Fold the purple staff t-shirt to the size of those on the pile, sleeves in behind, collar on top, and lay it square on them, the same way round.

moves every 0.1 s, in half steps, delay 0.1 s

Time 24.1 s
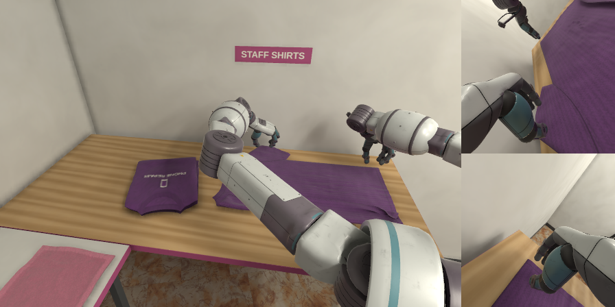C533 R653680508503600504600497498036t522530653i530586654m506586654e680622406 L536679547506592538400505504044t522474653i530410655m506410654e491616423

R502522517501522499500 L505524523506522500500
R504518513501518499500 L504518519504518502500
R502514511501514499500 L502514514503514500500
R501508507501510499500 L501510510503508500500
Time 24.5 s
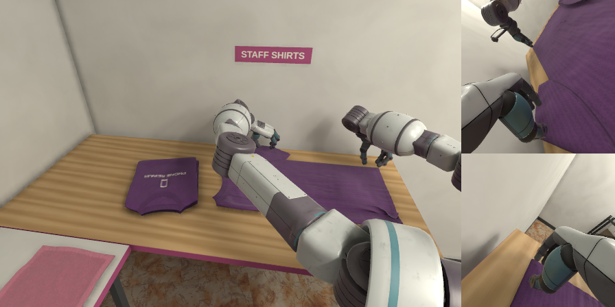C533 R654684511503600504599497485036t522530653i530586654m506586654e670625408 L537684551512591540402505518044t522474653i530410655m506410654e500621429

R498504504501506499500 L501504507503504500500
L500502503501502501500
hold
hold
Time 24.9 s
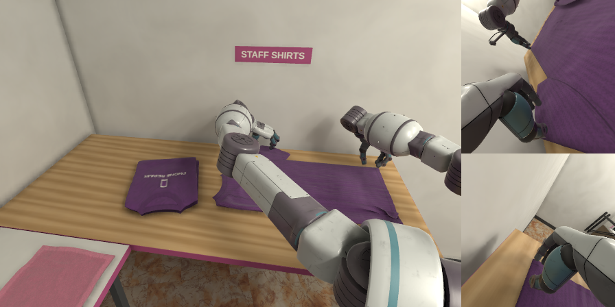C533 R654685511504600504598497482036t522530653i530586654m506586654e667626408 L537684552513591541402505520044t522474653i530410655m506410654e502622430

R500504500 L500504500
R500508500 L499510501500500497500
R503514500 L500516503500502497500
R503518500497500500500 L501522504499502496500
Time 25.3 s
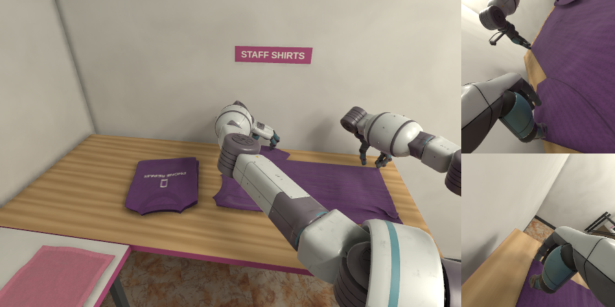C533 R654686511504600504598497482036t522530653i530586654m506586654e667627408 L537686552514590540402506520044t522474653i530410655m506410654e502623430

R503522500 L503524506499502496500
R503520500 L503526506
R503516500 L500520506500502497500
R501510501 L500522503t501502501
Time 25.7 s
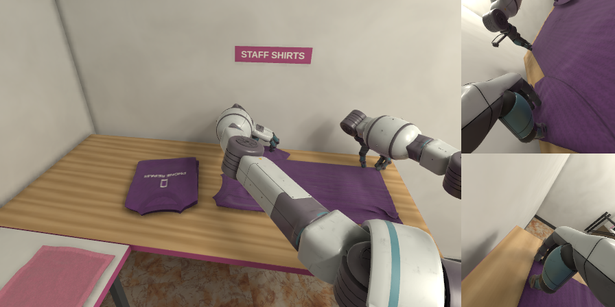C533 R655689511504600503598497482036t522530653i530586654m506586654e666628408 L538688553516590540403508521044t521473652i530410655m506410654e505626432

L500522506
R498510504
hold
Lt503504501
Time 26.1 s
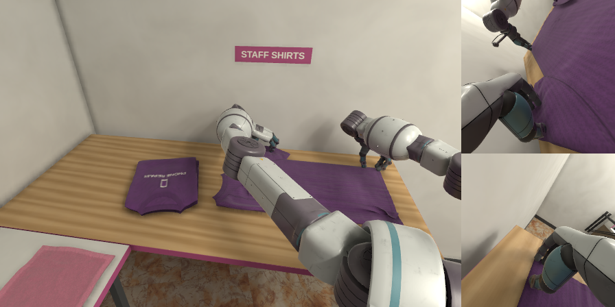C533 R655690511504600504598497482036t522530653i530586654m506586654e667629408 L538688553516590541403507521043t520473653i530410655m506410654e506626432

L501522504
Lt504505501i500499500
R498508504t500504500i500497500m500497500 Lt502499501i500503500m500503500
R497508506t500505500i500495500m500496500 Lt502497501i500505500m500505500
R494508505t500505500m500496500
R494508505t500505500i500495500m500496500 Lt502496500i500505500m500505500
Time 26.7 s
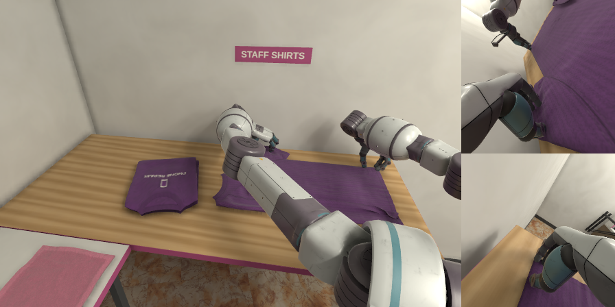C533 R654690511504600504598497482028t522534653i530582654m506583654e666629408 L537688553516590541403507521038t519471653i530413655m506414654e506626432

R494508505t500504500i500495500m500496500 Lt502496500i500505500m500504500
R494508505t500504500i500495500m500496500 Lt502495500i500506500m500504500
R494508505t500505500i500495500m500495500 L501522504t503495500i500506500m500505500
R496508504t500505500i500495500m500495500 Lt503495500i500507499
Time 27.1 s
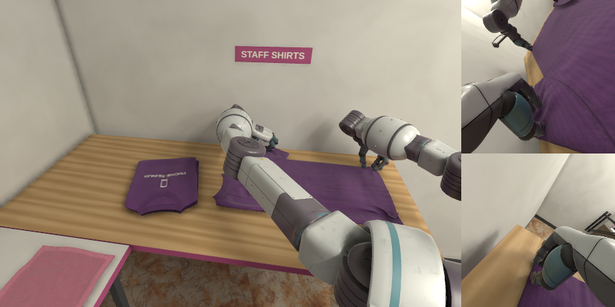C533 R653690511504600503598497482019t521538653i530576655m506578654e664629408 L538688553517590540403509522032t518469653i530416655m506418654e506627432

R496508504t500505500i500495500m500495500 Lt503495500i500507499m500505500
R493508504t500505500i500495500m500495500 L498522504t503494500i500507499m500505500
R493508504t500505500i500495500m500495500 Lt503494500i500506500m500505500
R493508504t500505500i500495500m500495500 Lt503494500i500506500m500505500
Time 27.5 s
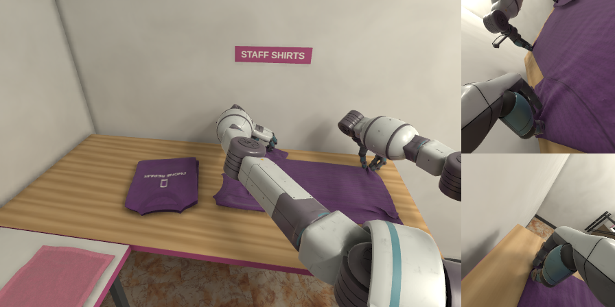C533 R652690511504600503598497482006t522544654i530569655m506571654e663629408 L538688553518590540403509522022t518465653i529419655m506425654e506627432

R494508505t500505500i500494500m500495500 L497522506t503494500i501507499m500505500
R494508505t500506499i500494499m500495500 Lt502495500i501508499m500505500
R494508505t500506499i500494499m500495500 Lt502495500i501509499m500505500
Rt500503499i500496499m500495500 Lt501495500m500505500
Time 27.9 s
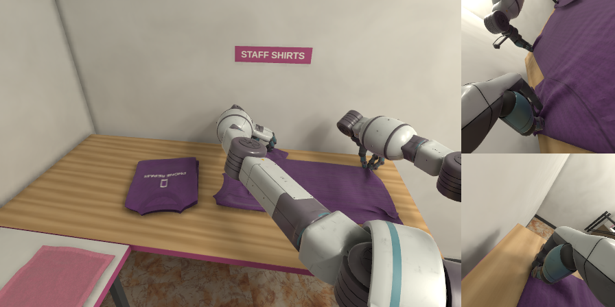C533 R651690512504600503598497482000t522547654i530566655m506566655e661629408 L539688553519590540403510522011t520458653i530422656m506432654e507627433

Rt500502499i500498499m500495500 Lt501495500i500510499m500505500
Rt501515495i499489496m501496498 Lt501495500i500510499m500505500
Rt502528490i499481493m501493496 Lt500495500i500511498m500505500
Rt504537484i499475489m501491494 Lt500495500i500513498
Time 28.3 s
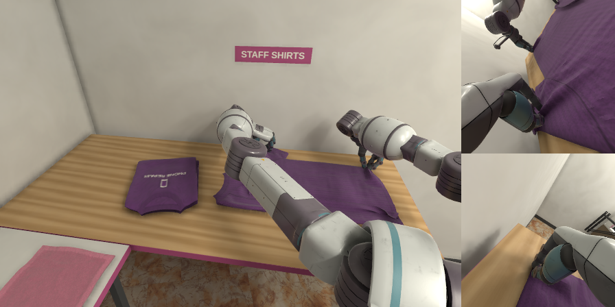C533 R651690512504600503598497482000t522547654i530565655m506563654e661629408 L539688553519590540403511522003t521453653i530424657m506437655e507627433

Ri498475488 Lt500495500i500514498
Rm501489495 Lt500494499i500515497
Lt500492499
L491524505t501485495i500519494m500506497
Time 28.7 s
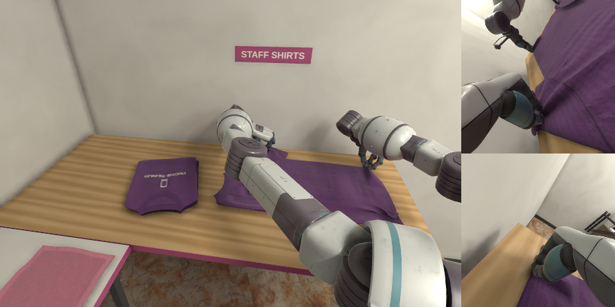C533 R651690512504600503598497482000t520551653i530560654m506563654e661629408 L539688553519590540403511522000t522451654i530429657m506438656e507628433

Ri498479490 Lt503473489i499525490m501510494
Rt505533485 Lt504464483i498532487m502513493
hold
Lm500512493
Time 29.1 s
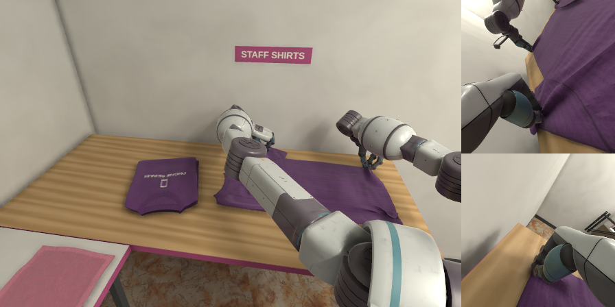C533 R651690512504600503598497482000t520551653i530560654m506563654e661629408 L538688553519590540403510522000t523450654i530432656m509439655e507627433

Li498530487
hold
hold
Lm501505497
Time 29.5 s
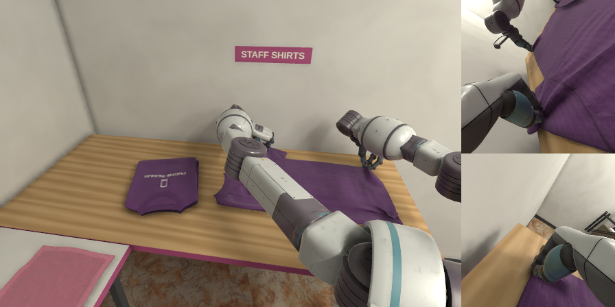C533 R651690512504600503598497482000t520551653i530560654m506563654e661629408 L538688553518590540403510522000t522449654i530431657m505445651e507627433

hold
hold
R500504503 L496518504
R500502503500500500500 L494510503501500504500
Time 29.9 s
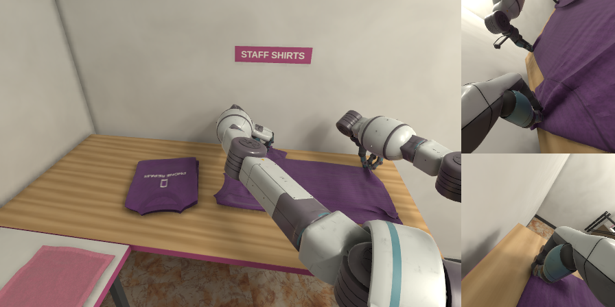C533 R651690512504600503598497482000t520551653i530560654m506563654e661629408 L538688553518590540403510522000t521447653i530431657m506447650e507627433

R499494501503500500500 L494494500503498506500
R499486499504500499500 L493474498505498506500
R497476494507500499500m500490494 L495450491507498504500
R499470490509500497500 L496434484508498506500t504473488i498527489m501501500
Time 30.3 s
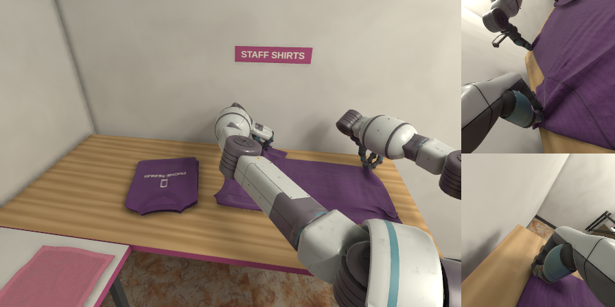C533 R650687512505600506598496482000t520551653i530560654m506563654e665627408 L537684553515589542402507521000t521447653i530431657m506447650e501623429

R501466486510500499500 L495428477508498503500t503479492i498522492m501499501
R498466483511500500500 L495428472508500500500t502483494i498520493m501498501
R498466480513500499500 L493434463509500497500
R495468477511500498500 L493436457509500497500t502484494i500519493
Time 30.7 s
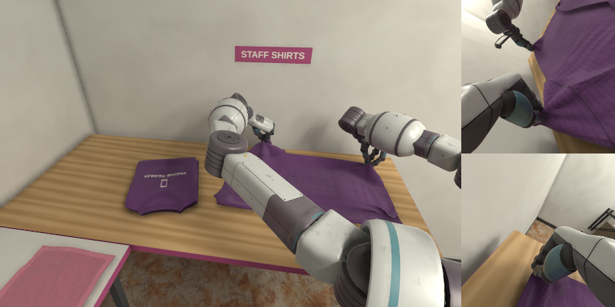C533 R650681509506599514598497482000t519552653i530560654m505563654e673624408 L536671548513587547402504520000t521448653i530431657m507445651e492617423

R495472472511500498500 L491440449510500496500t502482493i499520493
R494474470511500498500 L491444443511502498500t502484494i499518494
R497476467510500499500 L490450436510502499500t502481493i498519493
R494478464510500499500 L490454433509500497500t501483494i498518494
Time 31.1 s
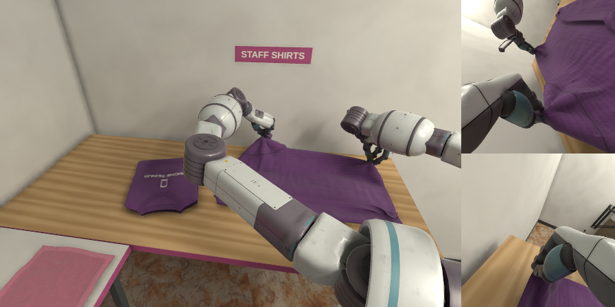C533 R649675504508597523598496482000t519552653i530561654m505563654e683620406 L534659538515583554402504521000t522449654i532432657m507445651e478613411

R494484462511500500500 L487464427509500497500t501480492i497520492m500501500
R494488462511500498500e534472490 L486472426509502497500t502477491i497523491m500502499
R496492463510500499500e527460491 L488480429506502497500t502474489i497525490m500503499
R494492467509502497500e517450489 L489486439506500497500t503471488i498528489m500504498
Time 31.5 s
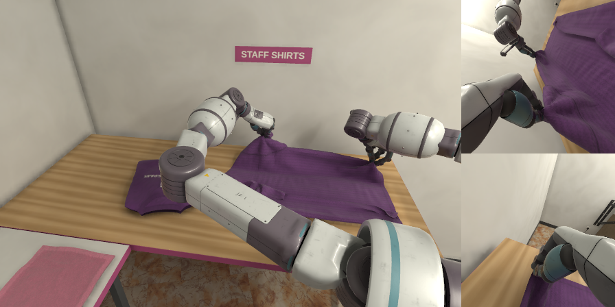C533 R648671496509594532598497481000t519552653i530561654m505563654e693614403 L531651522516579560402504521000t522447653i531430657m507445652e462615393

R495498472506502500500e516466491 L491492449504500499500t504469485i497530487m500505497
R498498480504500499500e512472492 L493496460504502499500t503471487i497528488m500503498
R501502486e506476495 L495500472t503477491i499524491m501501500
R497500491500500500500e499474496 L498500483t501485494i498519493m501498501
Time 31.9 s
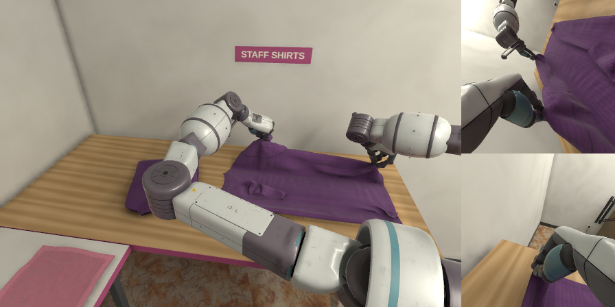C533 R647671491510593536598497481000t519552653i530561654m504563654e696608401 L529650513516577562402504521000t522447653i533431657m506446651e456619385

L499500493500500500500
hold
L500502500
hold
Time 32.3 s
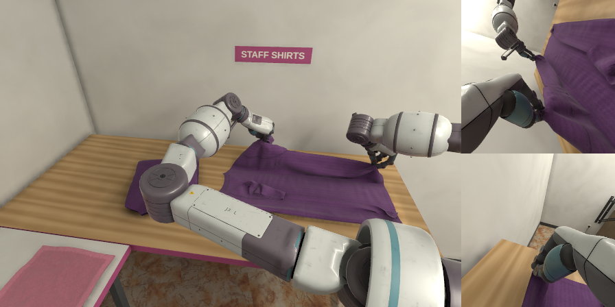C533 R647671491510593536598497481000t519552653i530561654m504563654e695606401 L529650512516577562402504521000t521446653i532431657m506444652e456619384

hold
hold
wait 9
R500500497501500499500e503494497 L499500496
R500500494503500500500e502480496 L498500489
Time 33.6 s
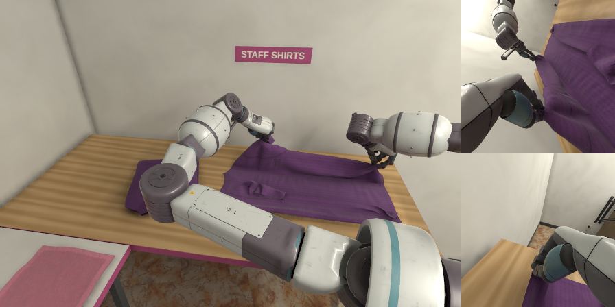C533 R647671491510593536598497481000t519552653i530561654m504563654e695606401 L529650512516577562402504521000t521446653i532431657m506444652e456619384

R499500490503500500500e502478496 L495502480503500500500
R499498484504500499500e504474493 L494500473504500499500
R498504477506500497500e506478495 L491506461504500499500
R498502474507500499500e506472492 L489506453506500497500
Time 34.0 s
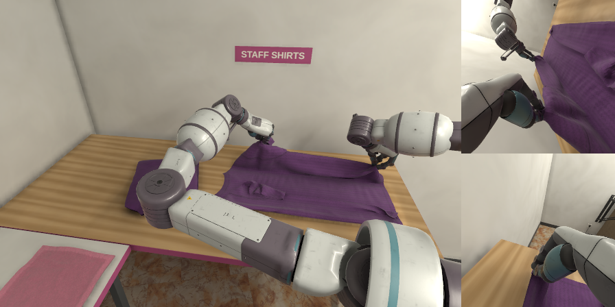C533 R646671489511592539598497481000t519552653i530561654m504563654e696601400 L528650508517575564402504521000t521446653i532431657m506444652e453622378

R497508470507500499500e505468490 L489514442507500499500
R495510469510500499500e506474492 L488520437507500499500
R494512467510500499500e509488495 L489524439507500499500
R495514469510500499500e513502496 L491528440507502499500t502484494i497520493m500501500
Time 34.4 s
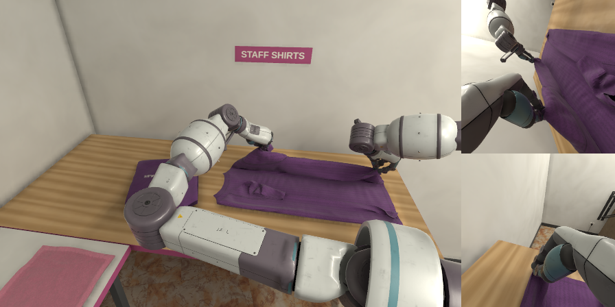C533 R646672484511589544598497481000t519552653i530561654m504563654e697597399 L526653498517572567402504521000t521446653i532431657m506444652e448628369

R497522470509500497500e511506498 L492536442507502499500t502486495i497519493
R497524473509500497500 L491542446507500499500
R494520476510502499500 L490542452509500497500
R495526474510502499500 L490550452507500499500t502484494m500499500
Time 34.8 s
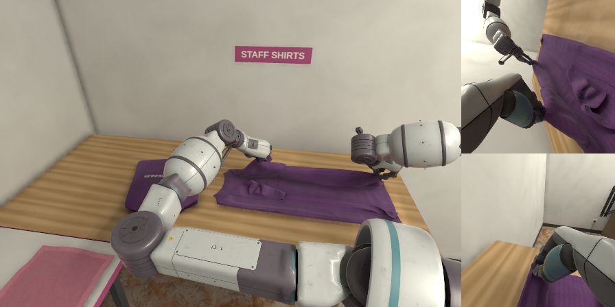C533 R645676478513585551598497481000t519552653i530561654m504563654e699598398 L524661485518568571402503521000t521448653i531432656m506445652e444637352

R497526479509500497500 L493552457507502499500
R498528480509500497500 L494554462507502499500
R499528484509500497500 L494552470506500497500
R498524486507500499500 L495548477506500497500
